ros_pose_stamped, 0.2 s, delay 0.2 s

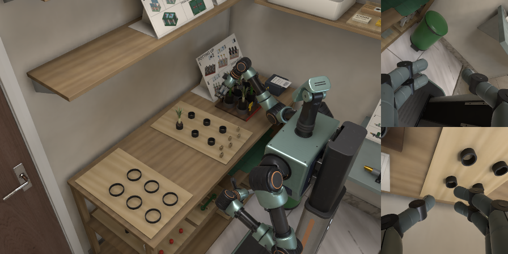R 655 -307 187, 45 25 -86, -46 89 2, 24, tips 0 -21 145, 12 20 146, -12 20 147. L 207 51 14, -8 -84 -53, -73 -31 60, 44, tips 0 31 145, 12 -30 147, -12 -30 147. Base. Camera -242 1081 1409, 46 -58 -67, -78 -62 0
right_pose: {position: {x: 0.6546, y: -0.3074, z: 0.1872}, orientation: {x: -0.227, y: 0.937, z: 0.071, w: 0.257}}
right_gripper: {position: 0.0242}
right_thumb: {thumb_x: 0.0000, thumb_y: -0.0211, thumb_z: 0.1455}
right_index: {index_x: 0.0115, index_y: 0.0201, index_z: 0.1464}
right_middle: {middle_x: -0.0115, middle_y: 0.0203, middle_z: 0.1466}
left_pose: {position: {x: 0.2073, y: 0.0511, z: 0.0141}, orientation: {x: 0.794, y: -0.369, z: 0.163, w: 0.455}}
left_gripper: {position: 0.0442}
left_thumb: {thumb_x: 0.0000, thumb_y: 0.0314, thumb_z: 0.1455}
left_index: {index_x: 0.0115, index_y: -0.0299, index_z: 0.1465}
left_middle: {middle_x: -0.0115, middle_y: -0.0299, middle_z: 0.1465}
base: {forward: 0.0000, left: 0.0000, turn_left: 0.000}

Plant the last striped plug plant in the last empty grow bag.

right_pose: {position: {x: 0.6913, y: -0.2163, z: 0.1535}, orientation: {x: -0.198, y: 0.940, z: 0.058, w: 0.273}}
right_gripper: {position: 0.0246}
right_thumb: {thumb_x: 0.0000, thumb_y: -0.0212, thumb_z: 0.1452}
right_index: {index_x: 0.0115, index_y: 0.0202, index_z: 0.1463}
right_middle: {middle_x: -0.0115, middle_y: 0.0208, middle_z: 0.1466}
left_pose: {position: {x: 0.2073, y: 0.0515, z: 0.0141}, orientation: {x: 0.794, y: -0.369, z: 0.163, w: 0.455}}
left_gripper: {position: 0.0446}
left_thumb: {thumb_x: 0.0000, thumb_y: 0.0311, thumb_z: 0.1458}
left_index: {index_x: 0.0115, index_y: -0.0310, index_z: 0.1467}
left_middle: {middle_x: -0.0115, middle_y: -0.0310, middle_z: 0.1467}
base: {forward: 0.0000, left: 0.0001, turn_left: -0.001}
